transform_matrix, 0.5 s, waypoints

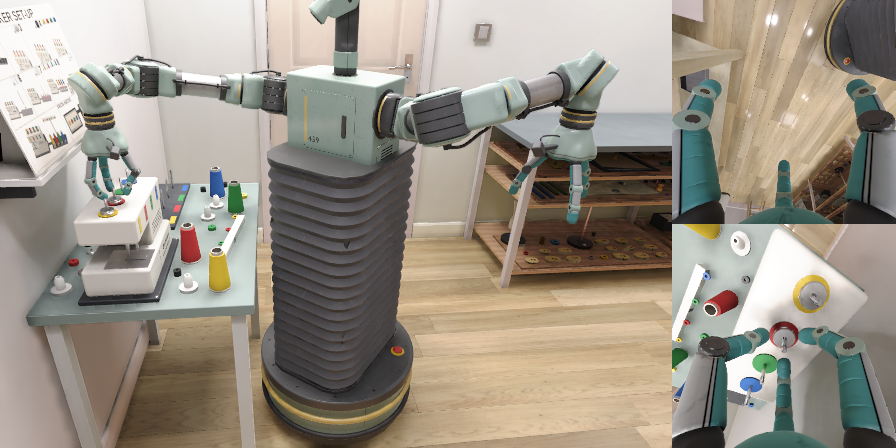R 550 -302 243, 0 0 -100, 63 -78 0, 39, tips 0 -28 146, 24 14 147, -24 14 146. L 165 587 318, 0 0 -100, 0 -100 0, 142, tips 0 82 147, 71 -41 147, -71 -41 147. Base. Camera 1150 662 698, -76 -46 -46, -53 85 3
right matrix: 0.775 0.632 0.004 0.550 0.632 -0.775 0.003 -0.302 0.005 0.000 -1.000 0.243; gripper: 0.039; thumb: 0.000 -0.028 0.146; index: 0.024 0.014 0.147; middle: -0.024 0.014 0.146
left matrix: 1.000 0.000 -0.002 0.165 0.000 -1.000 -0.001 0.587 -0.002 0.001 -1.000 0.318; gripper: 0.142; thumb: 0.000 0.082 0.147; index: 0.071 -0.041 0.147; middle: -0.071 -0.041 0.147
base: 0.000 0.000 0.000

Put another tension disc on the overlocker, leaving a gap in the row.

right matrix: 0.842 0.539 0.016 0.504 0.539 -0.840 -0.066 -0.344 -0.022 0.064 -0.998 0.285; gripper: 0.040; index: 0.024 0.014 0.146; middle: -0.025 0.014 0.146
left matrix: 1.000 0.000 -0.002 0.164 0.000 -1.000 -0.001 0.587 -0.002 0.001 -1.000 0.318
